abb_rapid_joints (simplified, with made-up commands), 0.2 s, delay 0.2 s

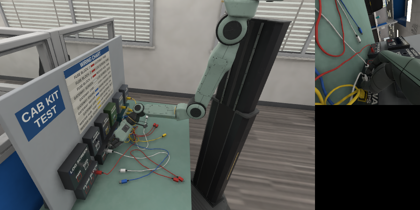R joints 49 5 76 53 -59 -126, 533 -295 54, 48 -39 -79, 69 72 7, 14, tips 20 32 149, 20 81 150, 8 50 86, -13 49 79. Torso joints 832. Base. Camera 738 468 816, -47 -70 -53, -84 54 4
MoveAbsJ [48.9,5.2,76.3,53.1,-58.9,-126.3], v10, fine, tool0;
g_MoveTo 14.1;
Set_thumb [19.6,32.3,149.1];
Set_index [20.4,80.7,150.2];
Set_middle [8.3,50.3,86.3];
Set_ring [-13.4,48.7,79.0];
Set_torso [831.9];
Set_base [0.0,0.0,0.0];

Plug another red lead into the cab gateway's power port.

MoveAbsJ [49.5,-0.4,89.8,50.0,-64.3,-119.8], v300, fine, tool0;
g_MoveTo 14.3;
Set_thumb [19.2,31.7,148.5];
Set_index [20.3,80.2,150.1];
Set_middle [8.3,51.3,88.3];
Set_ring [-13.4,48.7,79.5];
